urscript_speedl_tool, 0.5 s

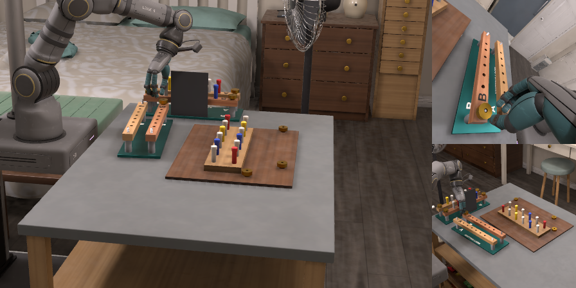R -152 566 1977, 0 100 0, -60 0 -80, 14, tips 13 26 105, 18 53 106, 3 53 105. Base. Camera 662, 1 34 94, 100 -2 0

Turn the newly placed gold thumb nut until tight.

speedl(in_tool([0.000, 0.000, 0.000, 0.00, 0.00, 0.01]), a=5)
rq_move(167)
set_thumb([-0.001, -0.015, 0.000])
set_index([0.000, 0.016, 0.000])
set_middle([0.000, 0.017, 0.000])
set_base([0.000, 0.000, 0.000])
